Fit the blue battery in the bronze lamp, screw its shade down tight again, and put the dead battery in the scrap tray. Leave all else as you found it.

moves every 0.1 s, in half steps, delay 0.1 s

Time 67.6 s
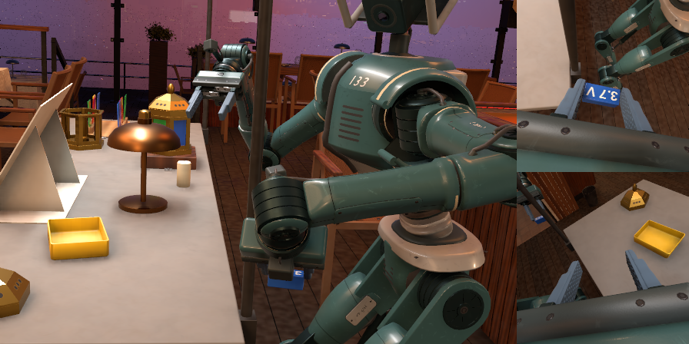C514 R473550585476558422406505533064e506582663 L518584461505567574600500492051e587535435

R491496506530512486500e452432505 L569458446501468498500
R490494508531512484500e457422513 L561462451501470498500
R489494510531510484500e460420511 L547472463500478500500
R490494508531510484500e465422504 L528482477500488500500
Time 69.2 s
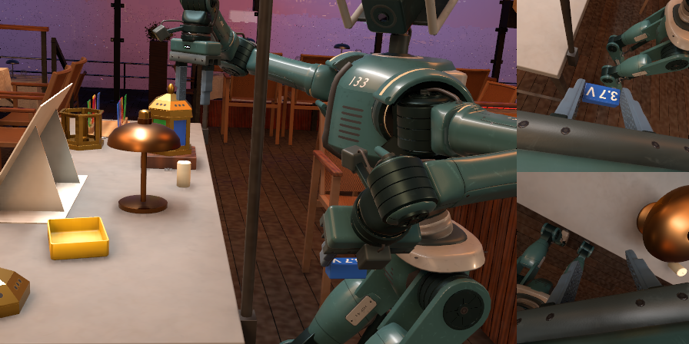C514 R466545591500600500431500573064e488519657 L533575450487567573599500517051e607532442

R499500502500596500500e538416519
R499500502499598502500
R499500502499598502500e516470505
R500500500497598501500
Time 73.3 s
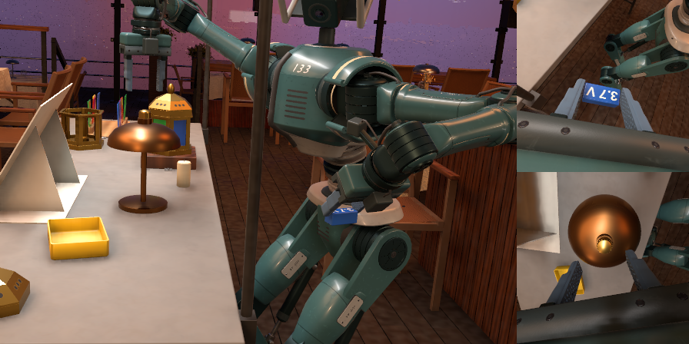C514 R434545625500600500587500549064e444500698 L538575509467567567590500544051e612532522

B501495503
hold
hold
hold
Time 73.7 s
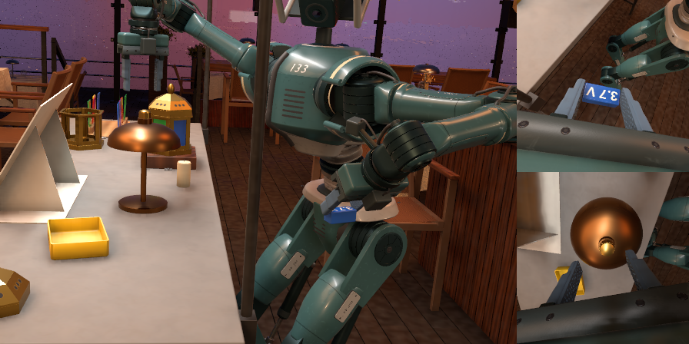C514 R433545625500600500587500549064e443500699 L538575510466567567589500545051e611532524

hold
hold
R502514501500512500476
R504528500500524500500
R506534501500530500500
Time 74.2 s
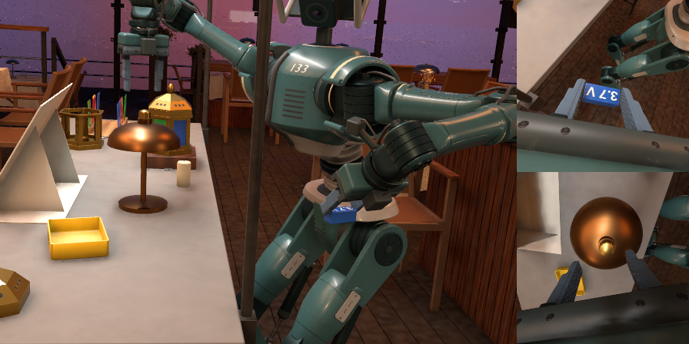C514 R434547625500600500590500544057e443500699 L539575510466567567589500545051e611532524

R506534501500530500500
R506538501500526500500
R504538500498518499500
R502536501498510499500
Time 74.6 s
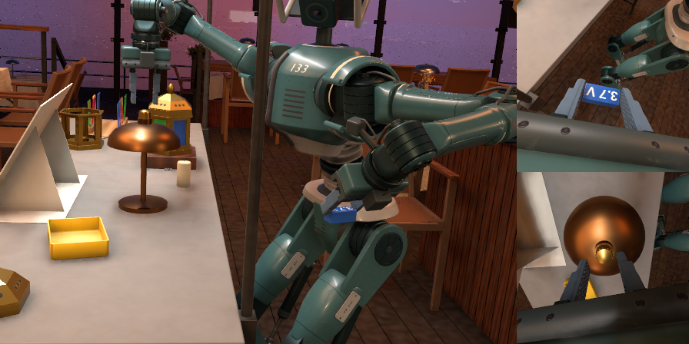C514 R435555625500600500597500524040e442502700 L538575510466567567589500545051e611532524

R499530502
R500518500
hold
hold
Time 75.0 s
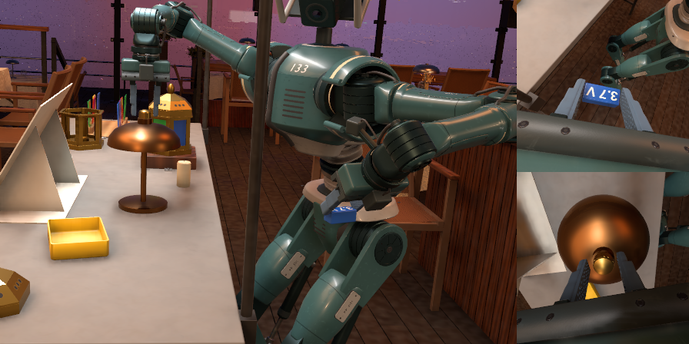C514 R435560625500600500598500522040e441504701 L538575510466567567589500545051e611532524

R500498500500500500460
hold
hold
R500500500
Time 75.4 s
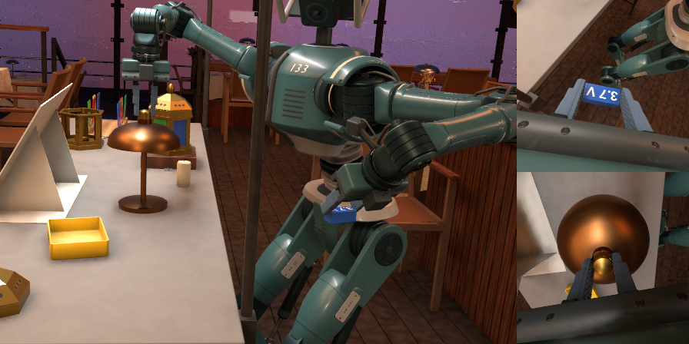C514 R435560625500600500598500522026e441504701 L539575510466567567589500545051e611532524

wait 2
R500504500
R500508500500492500500
R500508500502454501500
R500508500502412501500
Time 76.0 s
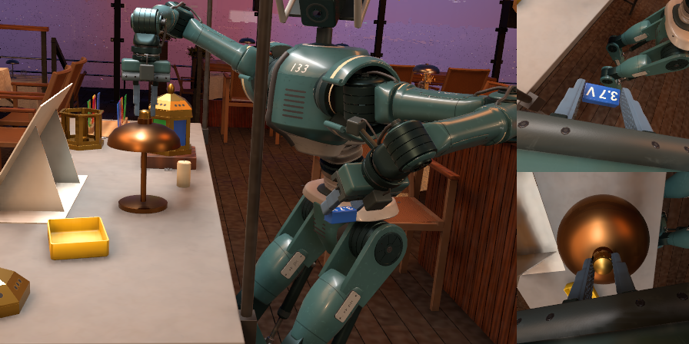C514 R435560625500600500594500535026e441505700 L539575510466567567589500545051e611532524

R500508500500392500500
R500508500501390498500e493516500
R502508501501390498500
R502508501501388498500
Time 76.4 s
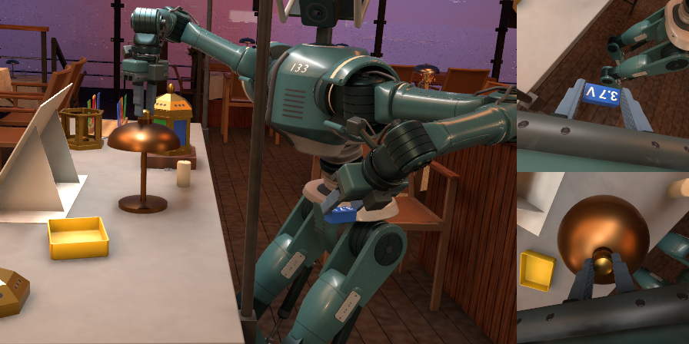C514 R435559625500600499540501592026e440508701 L539575510466567567589500545051e611532524

R502508501503388499500
R502508501503388499500
R503508502503388499500
R502508504503390499500e496514500
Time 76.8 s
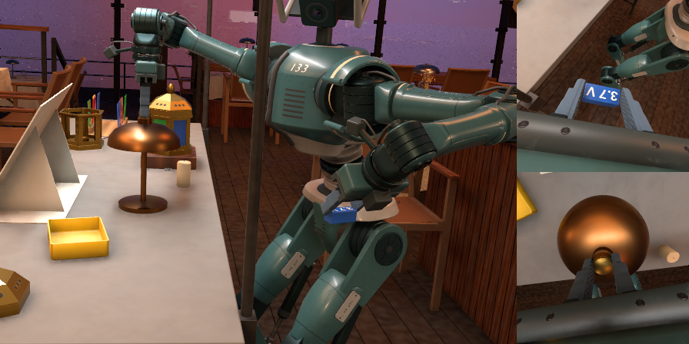C514 R435559625499600499460501592026e438513700 L539575510466567567589500545051e611532524

R502508504503388499500e497512498
R502508504503390499500
R501508503503390499500
R501508503503388499500
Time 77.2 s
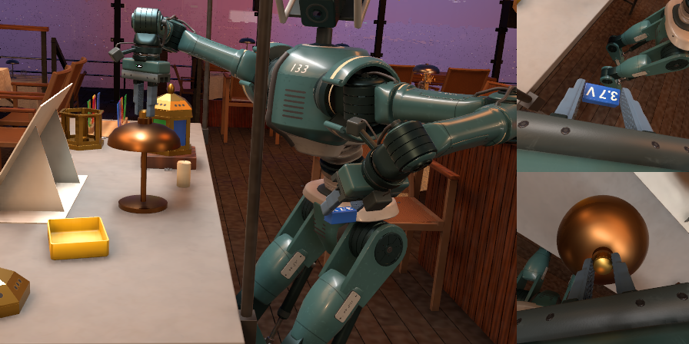C514 R435559625500600499406500533026e437515700 L539575510466567567589500545051e611533524

R501508503503388499500
R500508504503388499500
R500508504503390499500e497510498
R500508504503390499500
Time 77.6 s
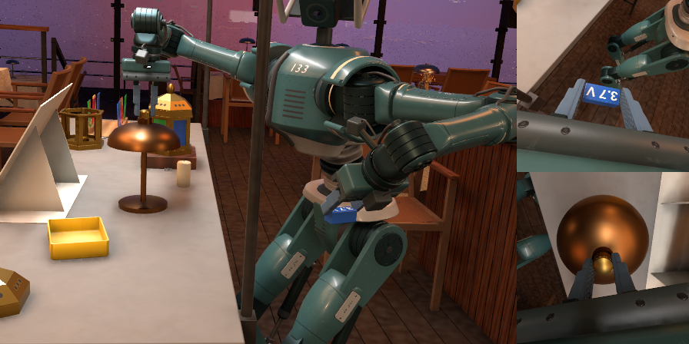C514 R435559625500600499412500453026e436518699 L539575510466567567589500545051e611532524

R500508504503388499500
R500508504503388499500
R498508503503390499500
R498508503503390499500e498510496
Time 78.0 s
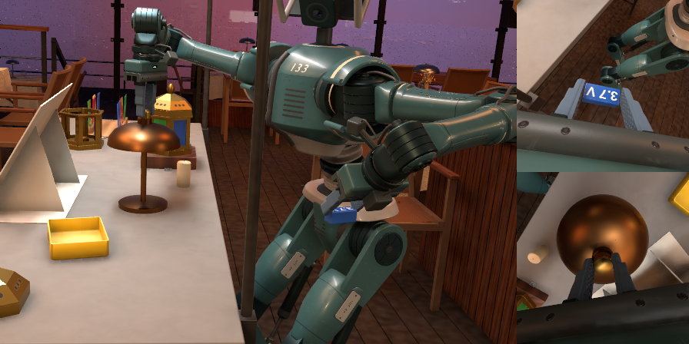C514 R435559625500600499475499403026e435522699 L539575510466567567589500545051e611532524

R498508503503390499500
R499508502502390501500e498508499
R499506502502388501500e502492501
R497504501503388499500
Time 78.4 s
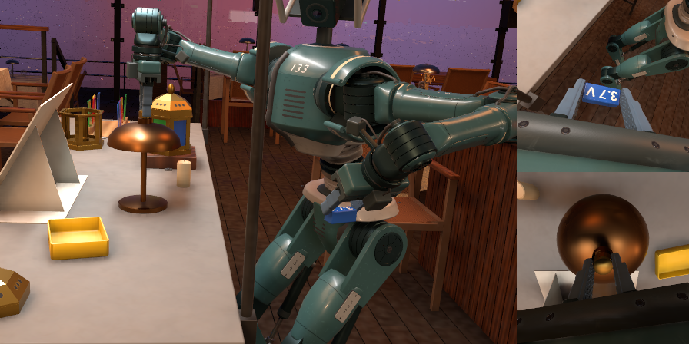C514 R435559625500600499554499416026e435522699 L539575510466567567589500545051e611532524

R497504501503390499500
R497502501502396501500e498508496
R500502500502434501500
R500502500502476501500
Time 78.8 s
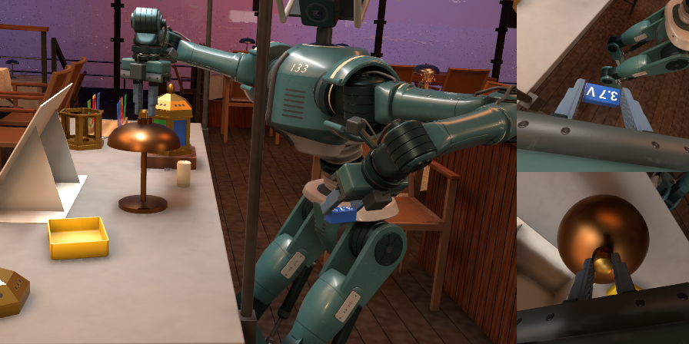C514 R435559626500600500595500469026e435523698 L538575510466567567589500545051e611532524

hold
hold
R500502500500500500510
R500502500500500500509
